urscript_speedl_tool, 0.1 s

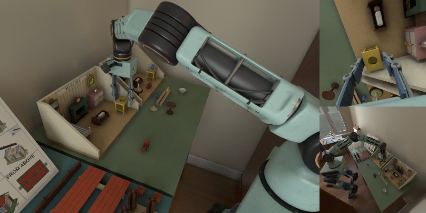R -107 488 716, 0 100 0, -93 0 36, 54. Base. Camera 557, 6 58 81, 100 -10 0

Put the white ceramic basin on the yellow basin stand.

speedl(in_tool([0.000, 0.000, -0.059, 0.00, 0.00, 0.00]), a=5)
rq_move(156)
set_base([0.000, 0.000, 0.00])
